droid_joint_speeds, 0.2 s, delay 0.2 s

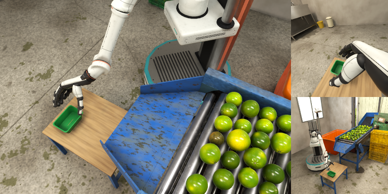R joints -23 67 83 38 -28 48, 808 303 174, 38 57 -73, 80 -60 -5, 120, tips 21 -4 177, 30 137 178, 6 137 178, -18 138 173, -39 139 150. Torso joints 344. Camera 572 959 1139, -14 -54 -83, -97 25 0

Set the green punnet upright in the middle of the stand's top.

[-0.02, 0.24, -0.09, 0.35, -0.35, -0.19, 0.12, 0.000, 0.000, 0.000, 0.000, 0.000, 0.000, 0.000, 0.000, 0.000, 0.000, 0.000, 0.000, 0.000, 0.000, 0.000, 0.000]
